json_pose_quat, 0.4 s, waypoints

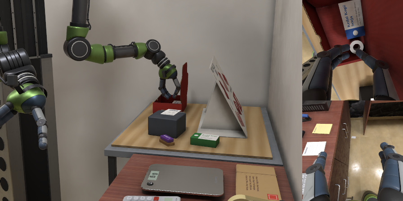R 541 -458 197, 38 -66 -64, -87 -50 0, 126, tips 0 -75 146, 12 74 147, -12 74 147. L 298 516 94, 5 18 -98, 99 11 7, 14, tips 0 16 145, 12 -15 146, -12 -15 146. Base. Camera 1241 -867 468, -59 77 -23, 79 61 0
{"right": {"position": [0.541, -0.458, 0.197], "rotation": [0.212, 0.786, -0.452, 0.364], "gripper": 0.126, "thumb": [0.000, -0.075, 0.146], "index": [0.012, 0.074, 0.147], "middle": [-0.012, 0.074, 0.147]}, "left": {"position": [0.298, 0.516, 0.094], "rotation": [0.041, -0.662, -0.744, -0.084], "gripper": 0.014, "thumb": [0.000, 0.016, 0.145], "index": [0.012, -0.015, 0.146], "middle": [-0.012, -0.015, 0.146]}, "base": [0.000, 0.000, 0.000]}

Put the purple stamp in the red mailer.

{"left": {"position": [0.300, 0.498, 0.105], "rotation": [0.026, -0.697, -0.712, -0.076], "gripper": 0.034, "thumb": [0.000, 0.029, 0.145], "index": [0.012, -0.028, 0.147], "middle": [-0.012, -0.028, 0.146]}}
